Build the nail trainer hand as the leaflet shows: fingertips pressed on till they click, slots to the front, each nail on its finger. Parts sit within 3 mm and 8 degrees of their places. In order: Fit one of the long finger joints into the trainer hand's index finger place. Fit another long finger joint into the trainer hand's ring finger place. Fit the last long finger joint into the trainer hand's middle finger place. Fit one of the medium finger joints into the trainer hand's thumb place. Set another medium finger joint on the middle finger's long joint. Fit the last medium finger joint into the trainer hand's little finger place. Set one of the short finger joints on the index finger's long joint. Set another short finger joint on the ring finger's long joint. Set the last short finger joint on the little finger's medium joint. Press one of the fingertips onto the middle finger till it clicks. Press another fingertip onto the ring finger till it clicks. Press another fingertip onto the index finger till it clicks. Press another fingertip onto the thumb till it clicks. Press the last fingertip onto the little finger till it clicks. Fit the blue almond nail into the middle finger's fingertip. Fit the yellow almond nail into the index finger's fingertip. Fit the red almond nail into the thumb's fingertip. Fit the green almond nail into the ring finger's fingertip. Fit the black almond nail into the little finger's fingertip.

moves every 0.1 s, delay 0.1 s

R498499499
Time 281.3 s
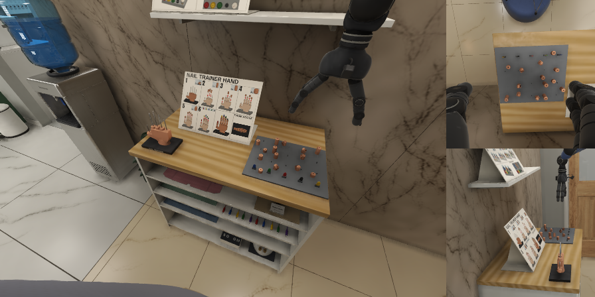C541 R576566370500600500411500546152t500408677i515590678m485590678e632461276 E527542

B500500503
R499499500 B500500512
B500500525
B500500537
B500500548
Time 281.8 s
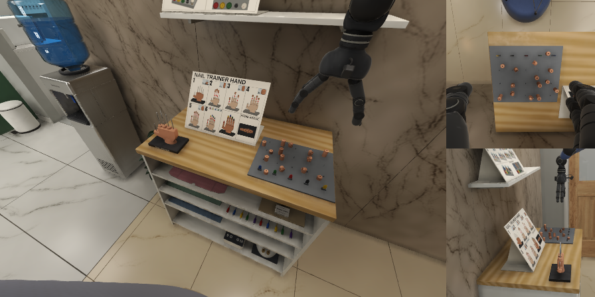C541 R576566370500600500411500546152t500408677i515590678m485590678e632461277 E527542

B500500557
B500500565
B500500571
B500500576
B500500578
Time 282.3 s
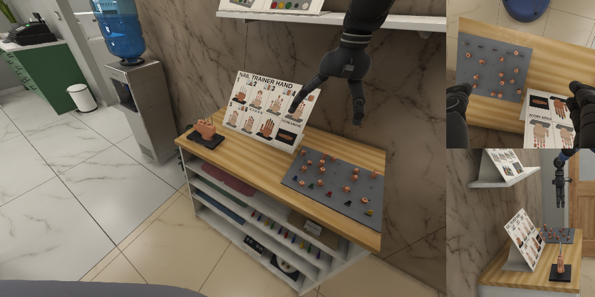C541 R576566370500600500411500546152t500408677i515590678m485590678e634461272 E527542

B500500578
B500500575
B500500571
B500500565
B500500556
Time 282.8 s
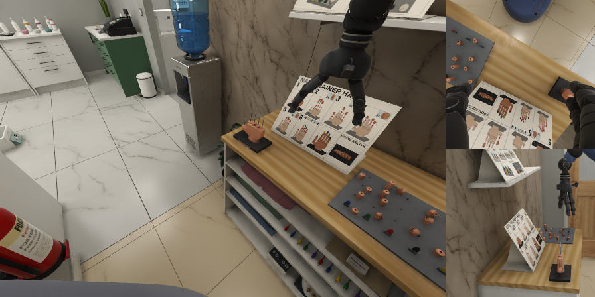C541 R576566370500600500411500546152t500408677i515590678m485590678e634461273 E527542

B500500546
B500500535
B500500524
B500500512
hold
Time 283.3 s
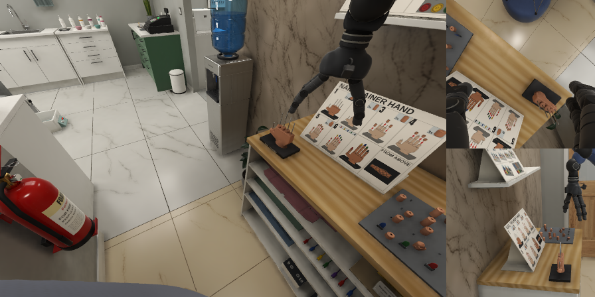C541 R576566369500600500411500546152t500408677i515590678m485590678e633461276 E527542

hold
hold
hold
hold
Re502499503
hold
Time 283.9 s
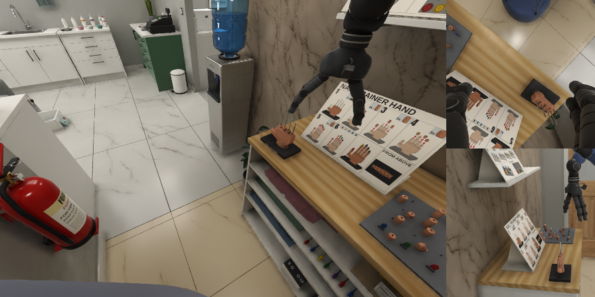C541 R576567370500600500411500546152t500408677i515590678m485590678e633461276 E527542

Re503497505
R499500499e504497505
Re505495505
R498500499e505496506
Re505495506
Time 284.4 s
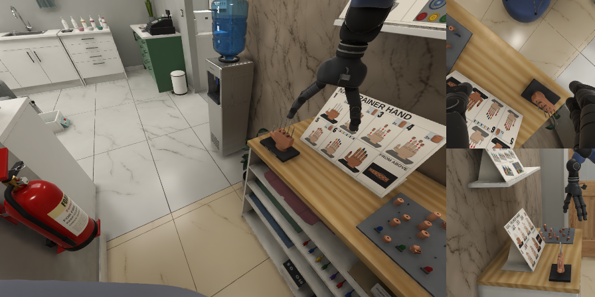C541 R576572370500600500411500546152t500408677i515590678m485590678e634464278 E527542

R498500499e505494507
Re505493507
Re505493507
Re506493508
Re506492508
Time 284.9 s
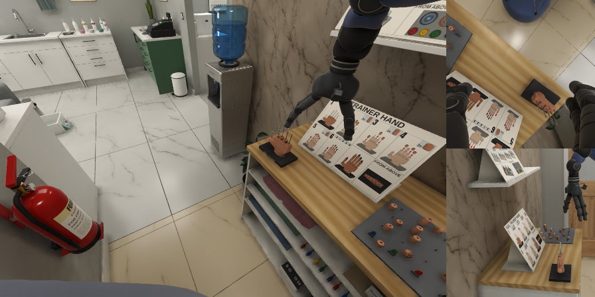C541 R576581370500600500411500546152t500408677i515590678m485590678e636468281 E527542

Re505491508
Re505492508
Re505493508
Re505493508
R498499499e505493508
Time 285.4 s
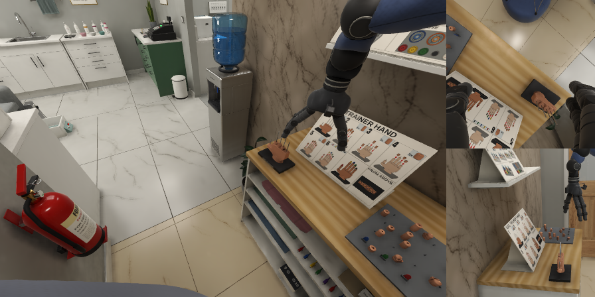C541 R576594370500600500411500546152t500408677i515590678m485590678e638474285 E527542

Re505493508
Re504493508
Re504493508
Re504493508
Re504493508
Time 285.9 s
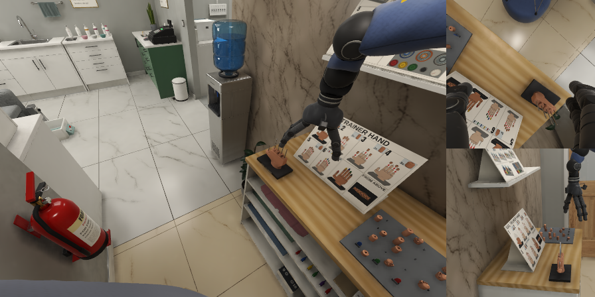C541 R576604369500600500411500546152t500408677i515590678m485590678e639480288 E527542

Re504493508
Re503492508
Re503492508
Re503493508
R498498499e503493507
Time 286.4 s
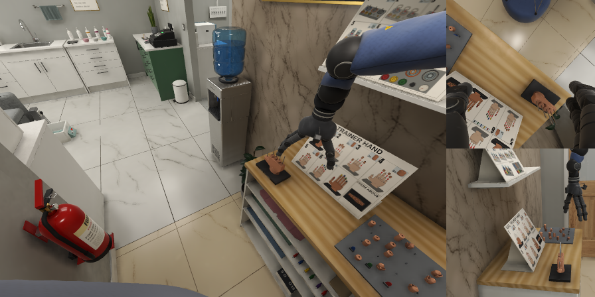C541 R576617369500600500411500546152t500408677i515590678m485590678e641487293 E527542

Re503495506
Re503497505
Re502497504
Re501497504
Re502498503
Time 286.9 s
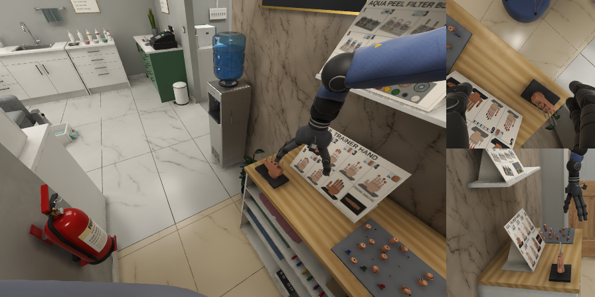C541 R575623369500600500411500546152t500408677i515590678m485590678e641491295 E527542

hold
R499498499e502500502
hold
hold
hold
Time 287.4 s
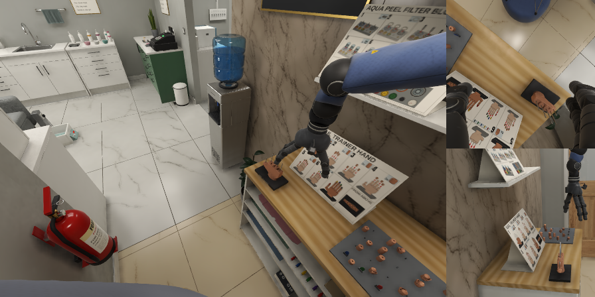C541 R576626369500600500411500546152t500408677i515590678m485590678e641493296 E527542

hold
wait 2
E489500
E464501
E431502
E398504
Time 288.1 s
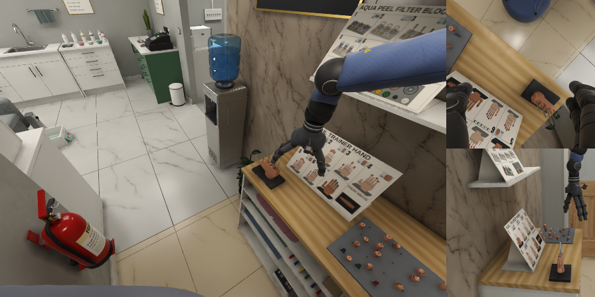C541 R569626373500600500409500542152t500408677i515590678m485590678e638493303 E525542

E375505
E366505
E372504
E392503
E425502
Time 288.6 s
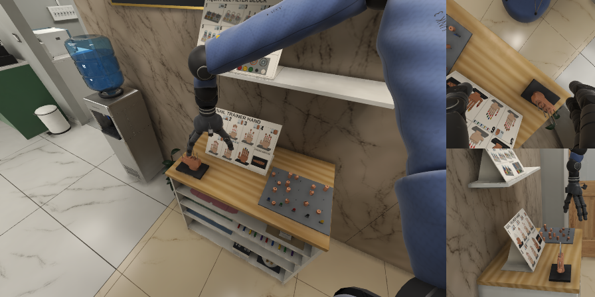C543 R463626385500600500403500475152t500408677i515590678m485590678e561492374 E486543

hold
hold
hold
hold
hold
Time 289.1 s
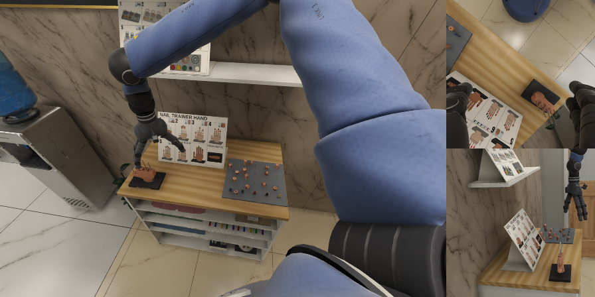C543 R434626375500600500410500457152t500408677i515590678m485590678e532492384 E474543

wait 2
R506494498500499500500t500508500i500492500m500492500
R515491498500498500500t500512500i500488500m500488500
R528497499501496500500t500511500i500489500m500489500
R539507499501494500500t500509499i500490499m500490499e533502503
R546514500500493500500t500507500i500489500m500489500e538506504
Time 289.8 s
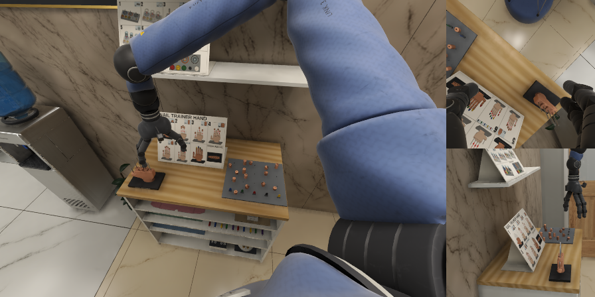C543 R440624375500600500411500454137t500419677i515579679m485579679e539491384 E474543

R549517500500492500500t500506500i500489500m500489500e543510505
R551519501501492499500t500506500i500488500m500488500e542510504
R552519501501492499500t500507500i500489500m500489500e545515504
R551518502501492499500t500507500i500489500m500489500e553530507
R552519503501492499500t500508500i500488500m500488500e556534506
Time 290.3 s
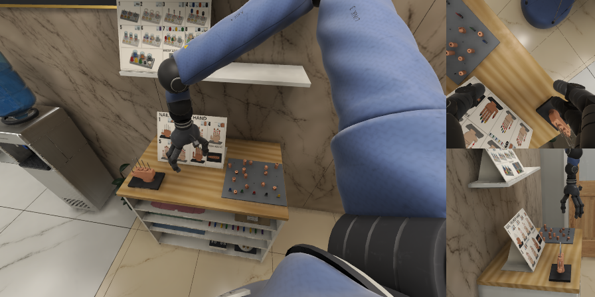C543 R469635376500600502420501440106t500431677i515560678m485560678e567499387 E474543

R552519504501493499500t500509500i500488500m500488500e552525500
R551518505501493499500t500509500i500488500m500488500e549516495
R550519505501492499500t500509500i500488500m500488500e550516492
R550518507501492499500t500509500i500488500m500488500e551519490
R550518508501492499500t500509500i500488500m500488500e551520488
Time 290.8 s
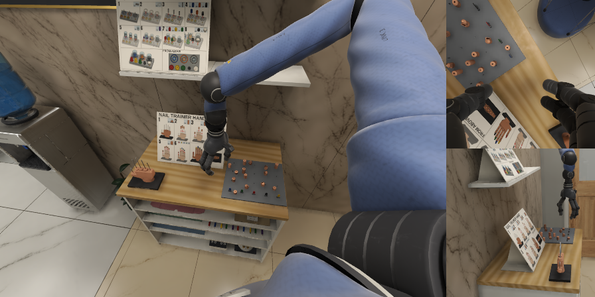C543 R494645380500600503429502430078t500443677i515544678m485544678e589507385 E474543

R550518510501492499500t500511500i500488500m500488500e551519485
R550519511501492499500t500512500i500487500m500487500e549520483
R550519512501493499500t500512500i500489500m500489500e551520480
R550519513501493499500t500513500i500494500m500494500e549520478
R549519515501492499500t500513500i500496500m500496500e547525477
